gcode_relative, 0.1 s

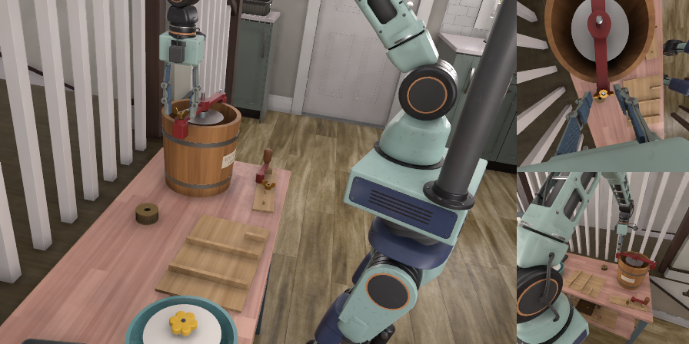R 585 107 277, -1 0 -100, -91 -42 1, 51. Base. Camera -119 916 685, 43 -77 -47, -84 -54 11

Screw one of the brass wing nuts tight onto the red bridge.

G91 G1 X-0.8 Y-0.7 Z0.1 A0.0 B0.0 C13.2 S38.1
